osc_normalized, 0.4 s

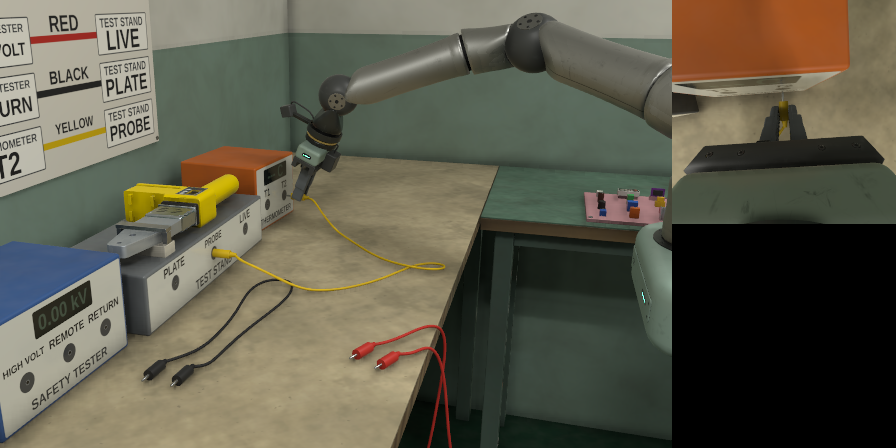R 751 -274 58, 40 -12 -91, -9 -99 10, 13. Base. Camera 280 1060 439, 27 -91 -30, -96 -29 0

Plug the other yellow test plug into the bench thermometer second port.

[0.062, -0.006, 0.002, 0.000, 0.000, 0.000, 1.00, 0.000, 0.000, 0.000]
